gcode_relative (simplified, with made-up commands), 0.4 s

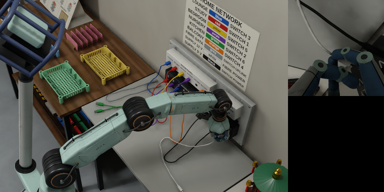R 640 -175 101, 10 -1 -99, 99 -1 10, 13, tips 0 28 102, 6 -3 140, -7 -3 140. Base. Camera -269 -919 1465, 40 59 -70, 83 -56 1

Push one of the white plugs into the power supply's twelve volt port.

G91 G1 X6.6 Y-0.3 Z-0.7 A0.1 B-0.6 C-0.7 S16.5
